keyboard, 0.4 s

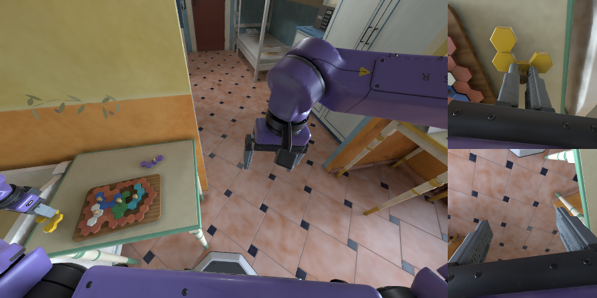R 109 304 213, 0 100 0, -100 0 6, 94. L -632 555 174, 0 100 0, -99 0 14, 15. Base. Camera 617, 0 76 65, 100 0 0

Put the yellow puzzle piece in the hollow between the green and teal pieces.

L> d80 r13 w38 e4 x15
